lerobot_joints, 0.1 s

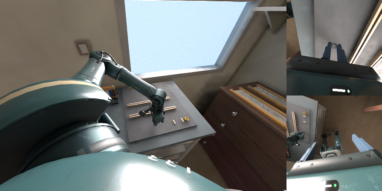R joints 150 30 -117 91 -41 98 -128, 391 -146 472, 0 0 -100, 0 -100 0, 110. L joints 88 59 -116 121 -107 67 34, 357 249 41, 0 1 -100, 51 86 1, 19. Torso joints 453. Base. Head 47 42. Camera 87 61 548, 51 54 -67, 73 -68 0
{"right_j1.pos": 149.5, "right_j2.pos": 30.2, "right_j3.pos": -117.0, "right_j4.pos": 91.0, "right_j5.pos": -40.9, "right_j6.pos": 98.2, "right_j7.pos": -128.1, "right_grip.pos": 100, "left_j1.pos": 87.9, "left_j2.pos": 59.4, "left_j3.pos": -116.4, "left_j4.pos": 120.6, "left_j5.pos": -106.6, "left_j6.pos": 67.0, "left_j7.pos": 34.2, "left_grip.pos": 17, "t1.pos": 453.4, "forward.pos": 0.0, "left.pos": 0.0, "turn_left.pos": 0.0, "pan.pos": 47.0, "tilt.pos": 42.0}

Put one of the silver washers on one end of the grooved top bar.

{"right_j1.pos": 149.5, "right_j2.pos": 30.2, "right_j3.pos": -116.9, "right_j4.pos": 91.0, "right_j5.pos": -40.9, "right_j6.pos": 98.2, "right_j7.pos": -128.0, "right_grip.pos": 100, "left_j1.pos": 90.8, "left_j2.pos": 68.9, "left_j3.pos": -116.5, "left_j4.pos": 125.7, "left_j5.pos": -105.8, "left_j6.pos": 69.5, "left_j7.pos": 28.9, "left_grip.pos": 15, "t1.pos": 453.4, "forward.pos": 0.0, "left.pos": -0.1, "turn_left.pos": 0.0, "pan.pos": 47.0, "tilt.pos": 42.0}
